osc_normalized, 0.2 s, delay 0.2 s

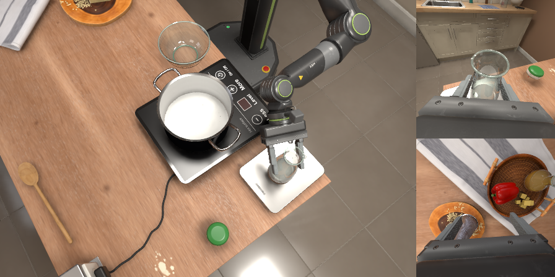R 723 -354 184, 0 0 -100, 0 -100 0, 110. L 482 756 133, 33 80 -50, 93 -38 0, 61. Camera 784 802 907, -21 -28 -94, -82 57 1

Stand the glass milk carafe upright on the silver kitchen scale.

[0.000, 0.000, 0.000, 0.000, 0.000, 0.000, -1.00, -0.003, 0.002, -0.045, 0.000, 0.000, 0.000, 0.06]
